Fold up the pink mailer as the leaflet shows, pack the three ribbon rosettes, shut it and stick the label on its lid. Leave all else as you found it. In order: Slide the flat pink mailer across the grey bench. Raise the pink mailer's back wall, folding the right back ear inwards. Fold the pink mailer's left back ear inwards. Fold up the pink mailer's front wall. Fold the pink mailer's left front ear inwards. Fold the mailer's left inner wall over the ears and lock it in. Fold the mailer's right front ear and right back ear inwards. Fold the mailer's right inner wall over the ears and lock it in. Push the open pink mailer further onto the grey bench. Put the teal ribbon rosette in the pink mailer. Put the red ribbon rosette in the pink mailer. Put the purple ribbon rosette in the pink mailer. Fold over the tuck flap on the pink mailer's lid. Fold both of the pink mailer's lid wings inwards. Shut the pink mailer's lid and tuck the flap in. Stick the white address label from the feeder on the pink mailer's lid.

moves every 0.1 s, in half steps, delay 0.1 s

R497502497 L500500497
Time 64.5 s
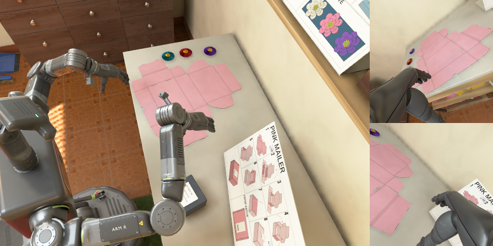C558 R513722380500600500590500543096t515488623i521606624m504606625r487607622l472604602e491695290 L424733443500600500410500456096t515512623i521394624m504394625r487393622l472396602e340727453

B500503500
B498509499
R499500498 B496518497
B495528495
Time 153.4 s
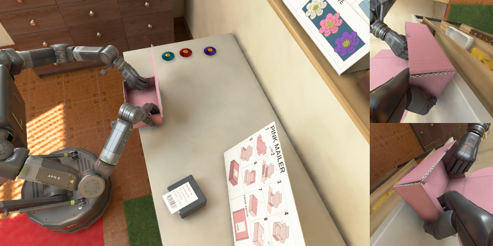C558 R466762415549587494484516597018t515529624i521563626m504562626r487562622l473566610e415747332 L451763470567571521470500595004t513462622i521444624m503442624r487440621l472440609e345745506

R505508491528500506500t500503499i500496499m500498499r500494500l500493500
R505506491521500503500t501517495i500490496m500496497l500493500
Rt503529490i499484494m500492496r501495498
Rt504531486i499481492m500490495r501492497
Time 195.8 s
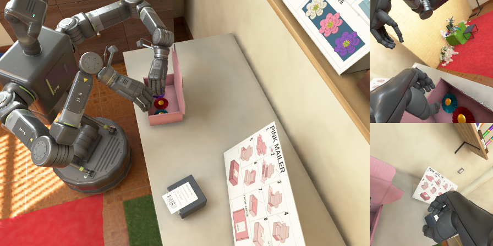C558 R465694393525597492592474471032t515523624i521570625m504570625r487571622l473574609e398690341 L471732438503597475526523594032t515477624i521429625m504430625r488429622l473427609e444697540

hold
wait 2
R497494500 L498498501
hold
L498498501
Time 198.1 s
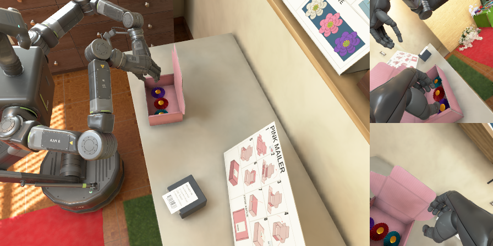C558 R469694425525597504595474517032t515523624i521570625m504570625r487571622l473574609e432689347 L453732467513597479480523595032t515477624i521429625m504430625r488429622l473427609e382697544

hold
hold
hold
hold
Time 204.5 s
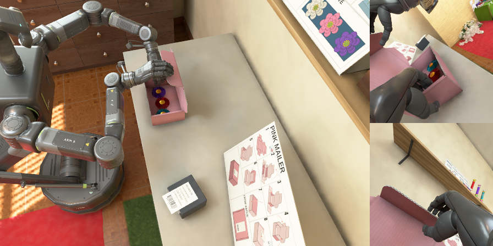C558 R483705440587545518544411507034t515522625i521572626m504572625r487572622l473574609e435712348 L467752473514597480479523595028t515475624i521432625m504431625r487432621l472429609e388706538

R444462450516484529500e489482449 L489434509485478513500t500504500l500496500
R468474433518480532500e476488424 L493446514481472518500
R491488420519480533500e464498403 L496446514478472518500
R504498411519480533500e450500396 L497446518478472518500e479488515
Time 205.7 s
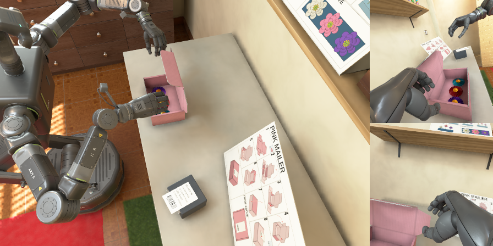C558 R479701397530570565589455508037t515521625i521573626m504573625r487573622l473575609e402707298 L466721489503584446425538555036t515479624i521427625m504427625r487427621l472425609e372699548

R577518478519480533500 L512464540480472517500
R582522500519480533500 L521466535481472518500
R579524508518480532500 L530468527481472518500
R571532520516482529500 L538472518480470517500
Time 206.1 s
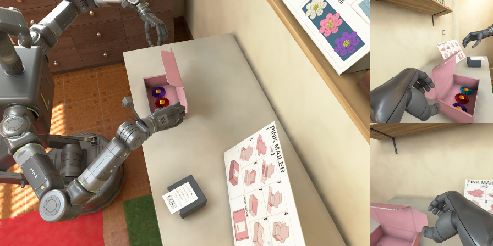C558 R491703394508565576595472514037t515521625i521573626m504573625r487573622l473575609e408708303 L468715496504577437414535537036t515479624i521427625m504427625r487427621l472425609e370698549

R555534530513488523500 L543476511480472517500e523488487
R530534537509494514500 L546480506478470518500
R507524531 L547484497480470517500
R496514517 L541496484480472517500e529506484
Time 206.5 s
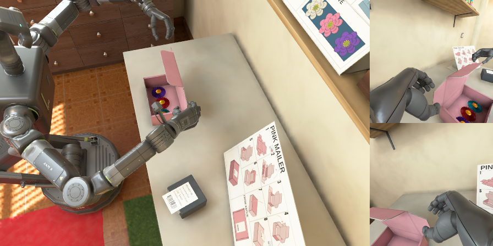C558 R503711401489557581597487522037t515521625i521573626m504573625r487573622l473575609e420713316 L479710499510567426404525510036t515479624i521427625m504427625r487427621l472425609e374694547

L535504476481472515500e525508487
R497502497500500500500 L523516471483476514500e516506492
R497500497 L510514474488482510500
L500508482
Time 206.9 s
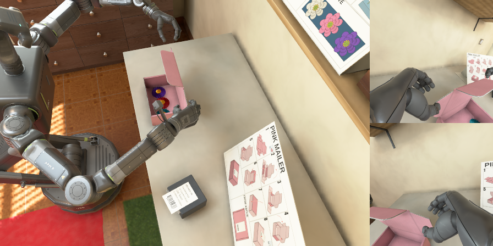C558 R502712402490557581597486522037t515521625i521573626m504573625r487573622l473575609e420713316 L486710496516559421402516492036t515479624i521427625m504427625r487427621l472425609e376694546

L496502493
hold
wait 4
R497500497 L496498493
hold
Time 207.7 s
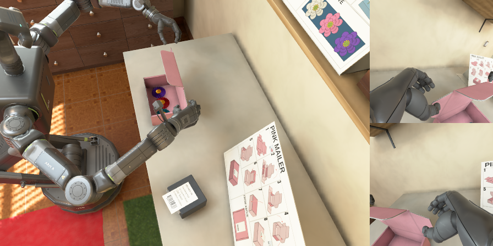C558 R502712402490557581597486522037t515521625i521573626m504573625r487573622l473575609e420713316 L486712494518558420402514488036t515479624i521427625m504427625r487427621l472425609e376694546

hold
R497500497
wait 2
R506514523502494496500t500503500i500498500r500496500l500497500 L496512480500492497500t500499500i500501500m500501500r500504500l500504500
R514528548502490493500t501508498i500496499m501498499r500494500l500494500 L495526463501488494500t501495500i500502500m500502500r500506500l500506500
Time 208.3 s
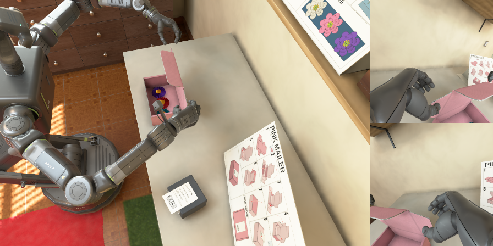C558 R502712402490557581597486522037t515521625i521573626m504573625r487573622l473575609e420713316 L486712494518558420402514488036t515479624i521427625m504427625r487427621l472425609e376694546

R510536556501490494500t500504500i500497500m500497500r500498500l500498500e532514551 L499532454501490494500t500498500m500503500r500501500l500501500
R500524541t500505500i500494500m500495500r500495500l500495500 L504526461t500496500i500505500m500505500r500504500l500504500
R495512519l500496500 L501514473502500499500t500497500m500505500r500504500l500505500e518522493
Rt500504500i500495500m500495500r500496500 Lt500497500i500505500m500505500e512540498
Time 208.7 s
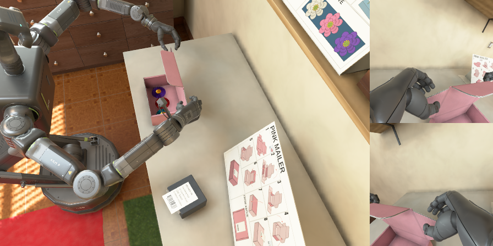C558 R504718412487557581595483527028t515526624i521569626m504570625r487568622l473570609e424716322 L487717487524557421403517482030t515475624i521430625m504431625r487431621l472429609e376693545

R496500498t500501500i500498500m500499500l500498500 L496498495t500497500i500504500m500504500r500503500e508550501
Rt501509498i500495499m500498500 Lt500500501i500501500m500501500e507552499
Rt500501500i500499500m500498500 Lt501492498i500504499m500503499e509554498
Rt500504499i500497499 Lt500499500i500501500m500501500e509556495
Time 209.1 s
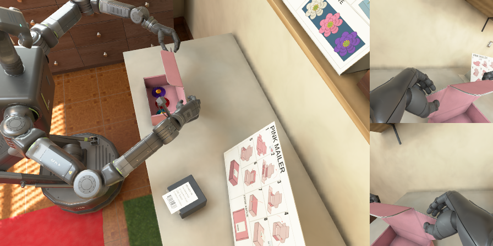C558 R504718413487557581595483527019t515531624i521563625m504566625r487564622l473566609e424716322 L487718486524557422403517483022t515472624i521435625m504436625r487436621l472434609e377699546

Rt499497501i500502500m500498500 Lt500496499i500502500m500502500e508556494
Lt500491498i500504499m500502499e512556490
Lt499501501i500500501m500499500e513558487
Li500499500e513558484
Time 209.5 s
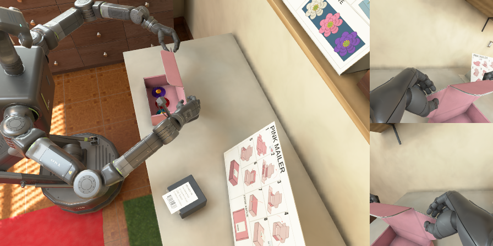C558 R504718412487557581595483527017t515532624i521563625m504564625r487564622l473566609e424716322 L487718486524558422403517483013t515467623i521438625m504438625r487436621l472434609e378709545

Rt500499500 Li500498501e513556481
Lt500502500i500499500e516558479
Le518558475
Le519558469
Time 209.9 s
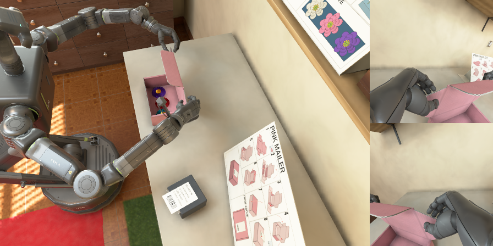C558 R504718412487557581595483527018t515530625i521564625m504564625r487564622l473566609e424717322 L487718486524557422403517483018t515470624i521437626m504436625r487436621l472434609e381722541

Le520556465
Le522556461
Le524556457
L499498496e525552451
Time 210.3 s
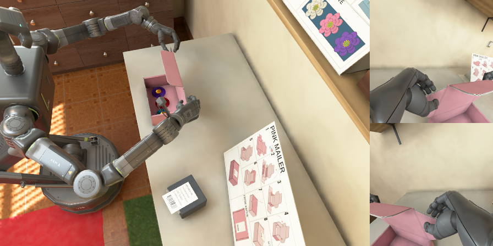C558 R504718412487557581595483527018t515530624i521564625m504564625r487564622l473566609e424716322 L487718486524557422403517483018t515470624i521437625m504436625r487436621l472434609e384733534

Le526550447
Le528546443
R497502500t500504500i500497500m500496500r500495500l500497500 Lt500497500i500504500m500504500r500503500l501505500e526538447
R497502503t500505500i500496500m500495500r500494500l500495500 L500502490t500496500i500505500m500505500r500504500l501506500
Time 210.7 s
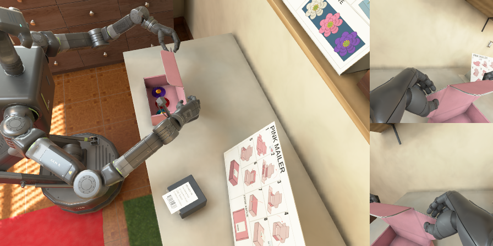C558 R504718412487557581595483527018t515530624i521564625m504564625r487564622l473566609e424716322 L487718486524557422403517483018t515470624i521437625m504436625r487436621l472434609e388741527

R497504505t500505500i500496500m500495500r500494500 L500504487t500496500i500505500m500505500r500504500l500506500
R497504505t500505500i500496500m500495500r500494500l500495500 Lt500496500i500506500m500505500r500504500l500506500
Rt500505500i500496500m500495500r500494500l500495500 Lt500496500i500506500m500505500r500504500l500506500
R497500497t500505500i500496500m500495500r500494500l500495500 Lt500496500m500505500r500505500l500506500
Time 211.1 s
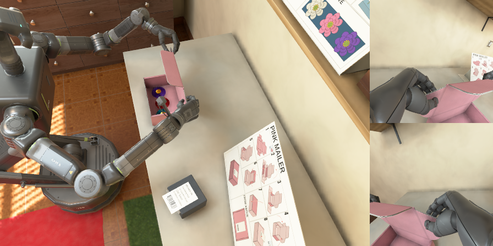C558 R504719414487557581595483527006t515536625i521559625m504557625r487556622l473560609e424717323 L487719484524557422403517483006t515465624i521443626m504443625r487442621l472442610e389744522

R496500495500504500500t500505500i500495500m500495500l500495500 L497498497500496500500t500496500i500500499m500505500r500505500
R493500495500512500500t500505500i500495500m500496500l500496500 L493498495500488500500t500499500i500500499m500502500r500505500
R491500495501520502500t500504498i500499499m500499499r500497499l500495500 L489498493500480500500t501492497i500506498m500501499r500507500l500503500
R489500496501524502500t501512496i499496498m501497498 L488500495499476498500t502485494i499511497m500503498r500505500
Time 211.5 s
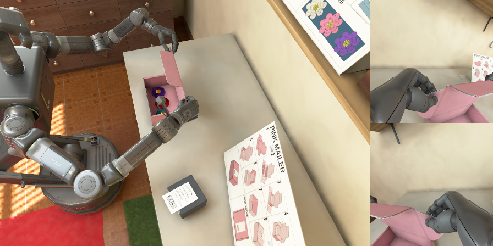C558 R504719414491557581596483522000t515539625i521555626m504553626r487552622l473554609e422715320 L487719484528557423404517477001t515462624i521445625m504447626r487448622l472447610e388745523

R487500497500524500500t502520492i499492496m501495497r501497499 L489500493500476500500t503480492i499513496m500505497r501504499
R487500497501526502500t502522491i499490496m501494497r501496498 L489500493500474503500t502481492r501504498
R485500497501528504500t502522491i499489496m500493497 L488500492498474504500t502481492i499512495m501505497l501502500
R485500497501528504500 L487500490498472504500
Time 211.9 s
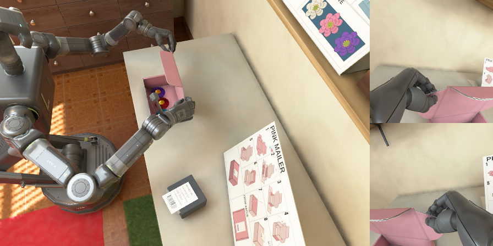C558 R502719414503557582598484508000t515541624i521555625m504553626r487552622l473551609e420713317 L486719484539557428408516463000t515461624i521447626m504448625r487450622l472449610e386748523

R486500499501528504500 L488500489498472504500l501502499
R487500500502528506500 L488500489497472505500
R487500500501528507500e511504517 L490500488497474505500
R486500501501530507500e514504520 L489500486497472505500
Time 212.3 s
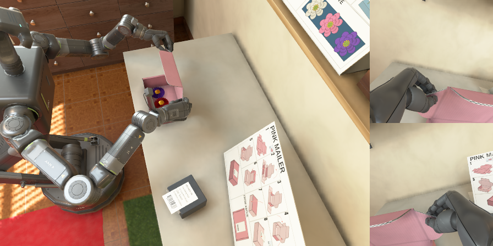C558 R500719413517557580598486489000t515541624i521554625m504553626r487552622l473551609e419712315 L484719483551557436417513446000t515461624i521448625m505448624r487450622l472450610e386750521

R484500503504530507500e518506524 L487500485495470507500
R481502505505534509500e521508529 L486500483492466506500
R479502507506536511500 L486500480491464508500
R476502509507540512500 L484500477489462506500t502480492m500504499
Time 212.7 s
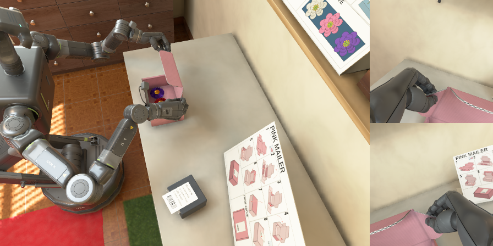C558 R498719414531557576594491468000t515541624i521554625m504553626r487553622l473551609e421713317 L482719482561557446430508429000t515461624i521448625m505448624r487450622l472450609e388752516

R476504512512540511500 L483502473488462505500
R473506514515538509500 L483504470486464501500
R470508514515534506500 L482506468483466498500
R470510514517532502500 L482510468485468494500
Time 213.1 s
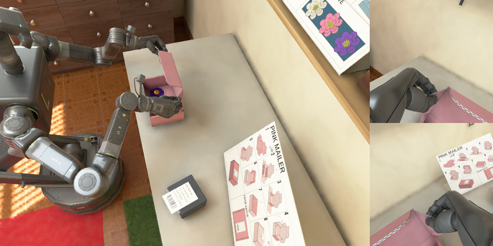C558 R494719415548555569582500443000t515541625i520554625m504553626r487552622l473551609e425715324 L479719479573555459451500413000t515461624i521448625m505448625r487450622l473451609e392754507

R471512516517532499500 L483510467485468491500e503510472
R476512518519530498500 L486510467487470490500e504502483
R478512518519530498500 L489512468487472490500e505504478
R478512518517530496500 L490512469487472487500
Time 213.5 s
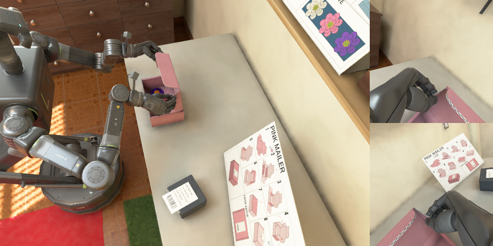C558 R489720418565545561566507425000t515540625i520554625m504553625r487551621l473551609e429720334 L476720474585545474474492404000t515462624i521448625m505448625r487451621l473451609e394756499

R477516516518528493500t501523490i500491496m501493496r501498499 L487516469490474485500
R469524513517522483500e502556553 L480524470495478478500
R462532508514514476500e489576537 L473532470501486473500
R460538502510504468500e475582513 L468538474506496469500
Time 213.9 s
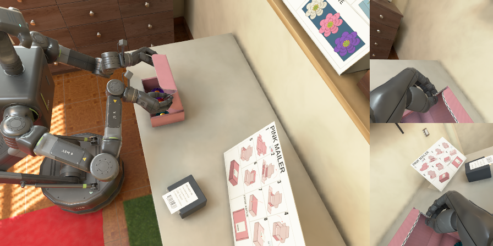C558 R485723419579532552551511415000t515540625i521555625m504555625r487552622l473551609e429730342 L472722471594532488492489401000t515462624i521448625m505447625r487450622l473451609e391762494

R463542499508496465500e465576492 L469544481509506467500
R466546497505490465500e458570480 L472548484513510469500e418546542
R469546494499486467500e454568473 L474550488518514472500
R477542491492482468500e450558464 L478546492525516477500
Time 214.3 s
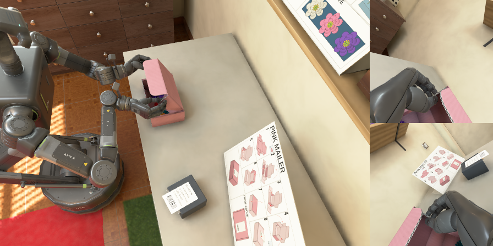C558 R479728418584512552552503415000t515541625i521555625m504555625r488552622l473551609e423740339 L466727470599512490490497401000t515462624i521448625m505447625r487450622l473451609e381768498

R482538491486482470500e451546463 L482542497526518481500
R489522496489488483500e471526480 L492528496518512490500
hold
hold
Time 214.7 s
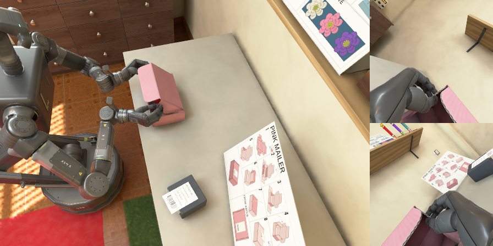C558 R475734416581499559558487420000t515541624i521555625m504555625r488552622l473551609e414749331 L462733470598499483483513402000t516462624i522447625m505447626r487451622l473451609e370771509

Rt502520492m500492497 L503510495501504504500t501481493i499511496m500504498
Rt501516494i499493498r500497499 Lt500491497i499505498m500502499r500501499
Rt501512496i499494499m500494498r500498499 Lt500501500i499500500m500499500r500499500
Rt501510496i499496499 Li500499500l500499500
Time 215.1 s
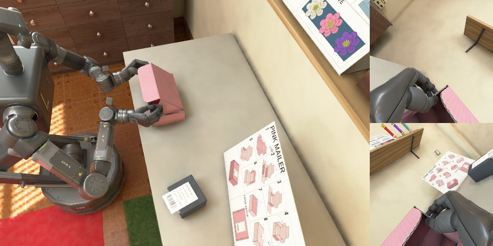C558 R475734416581499559558487420000t515541625i521555625m504555626r487552622l473551609e414749331 L462733470598499482482513402001t516462624i522447626m505447626r487451621l473451609e369771509

Rt501509497i500496499m500495498 Lt500502500i500499500m500498500r500498500l500498500
R500504503t500508497i500496499r500499500 Lt499502500i500499500m500498500r500497500l500497500
Ri500497499 L501504494t499504500i500497499m500496500r500496500l500495500
Rt500507498m500496498 Lt499509500i500487500m500488500r500490500l499484501
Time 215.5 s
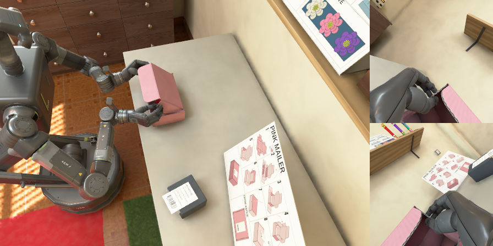C558 R475734416581499559559487420000t515540625i521556626m504554626r487552622l473551609e414749331 L462734470598500482482513403005t516464624i522443626m505445626r487448621l473450609e369771509

Lt499509500i500487498m500486499r500485500
Rt500507498i500498499 Lt500506500i499490499m499491499l500491500
R498504501498498501500 Lt500502500i499498500m499498500l500494499
Li499502501
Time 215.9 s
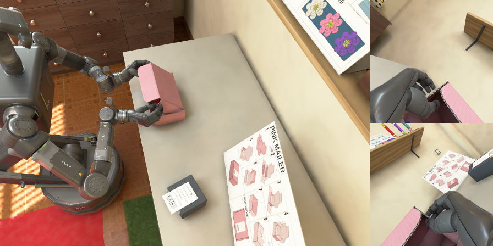C558 R475734416580500560559487420001t515539625i521556625m504554626r487551622l473551609e414749331 L463734469598501481481514403027t515473625i522431625m505431625r487434621l472435610e369771509

Rt500507498 Lt500501500i500502500m500500501r500498500l500495500
L489498496m500499500
L476498493t500501500
L454498488t500501500
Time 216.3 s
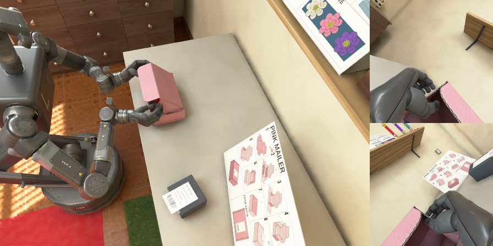C558 R475734416580500560559486421001t515539625i521556625m504554626r487551622l473551609e414749331 L462734469598501481481514403027t515474624i521432625m504432626r487431622l472429609e369771509

L436496485
L436496498501502502500e465504521
L452496521504502505500e466490544
L472490541510508512500e472472567
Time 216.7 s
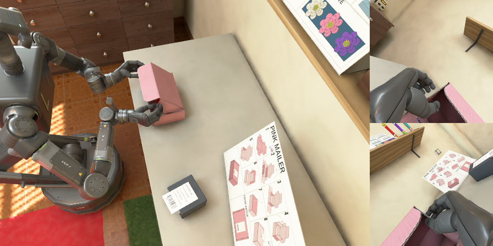C558 R475734416580500560559486421001t515539625i521556625m504554626r487551622l473551609e414749331 L452734468598501481481514403028t515475624i521432625m504431625r487431622l473429609e363773509

L480480545515514521500e478456580
L491466533520518528500e501446577
L505454519521520529500e527440561
L518450503523520531500e548440543
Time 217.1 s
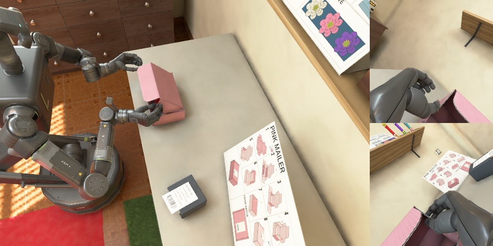C558 R475734417580500560560486421001t515539625i521556625m504554626r487551622l473551609e414749331 L447731476595516474471519406028t515475624i521432625m504431625r487431622l473429609e360766523

L525450495521520532500e559436531
L526452491521520532500e562434524
L528452490523520531500e562432519
L528452490521520529500e558432514
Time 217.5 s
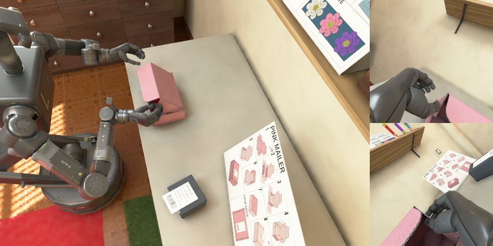C558 R475734417580500560560486421001t515539625i521556625m504554625r487551622l473551609e414749331 L452722476585540465453525415028t515475624i521432625m504431625r487431622l473429609e372754529

L527450488520520530500
L528452487521520532500
L529454484523520531500
L529458479523520531500
